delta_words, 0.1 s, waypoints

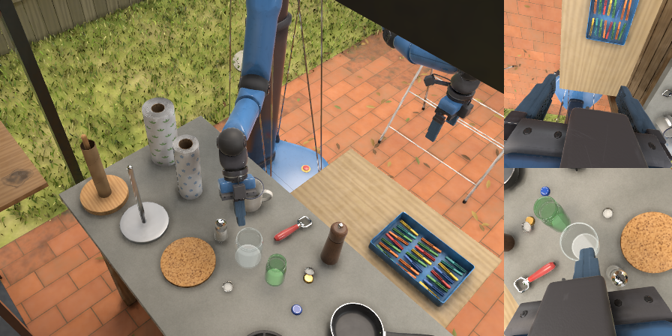R 9 1037 676, 13 82 -55, -97 0 -23, 0. L 592 906 927, 0 100 0, -76 0 -65, 94. Base. Camera 1182, 3 77 64, 100 -4 0

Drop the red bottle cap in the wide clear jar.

R left 8 away 3 cw 1 open 1 L right 0 B502500506
